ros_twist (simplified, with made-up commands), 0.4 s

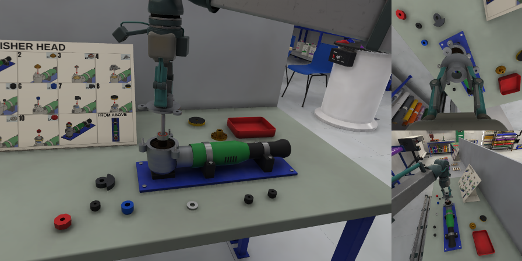R 761 -564 207, 0 -1 -100, -38 -93 0, 41. Base. Camera 846 -5 403, -25 -86 -44, -97 25 7

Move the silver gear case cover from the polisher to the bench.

twist: {linear: {x: -0.071, y: -0.171, z: 0.020}, angular: {x: 0.00, y: 0.00, z: 0.00}}
gripper: {position: 0.037}
cmd_vel: {linear: {x: 0.000, y: 0.000}, angular: {z: 0.000}}
